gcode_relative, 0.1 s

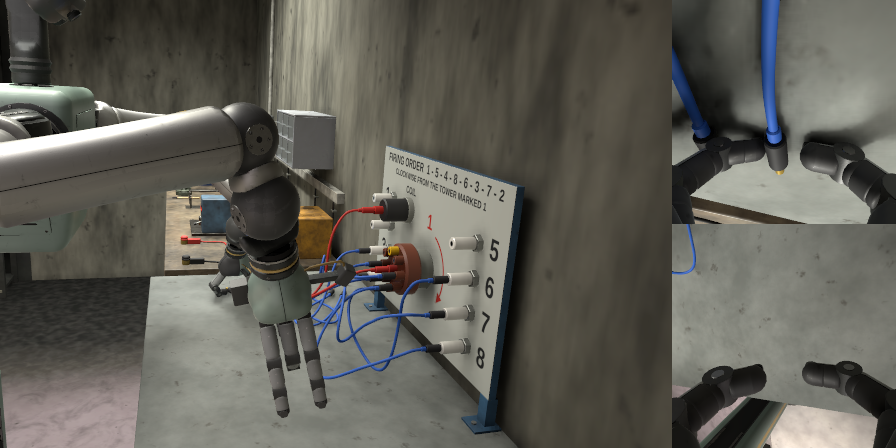R 440 -430 257, 21 34 -92, 1 -94 -35, 24, tips 0 -21 129, 23 103 129, 0 20 131, -23 103 129. L 443 460 1, -7 34 -94, -93 -36 -7, 23, tips 0 20 127, 23 -102 129, 0 -20 131, -23 -101 130. Base. Camera 297 -1124 602, 27 93 -23, 96 -26 6

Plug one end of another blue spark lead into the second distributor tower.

T1 G91 G1 X0.0 Y0.0 Z0.0 A0.0 B0.0 C0.0 S24.1
T2 G91 G1 X0.0 Y0.0 Z0.0 A0.0 B0.0 C0.0 S17.1
T2 M100 (thumb) 0.0 -4.4 -0.2
T2 M100 (middle) 0.0 3.0 0.0
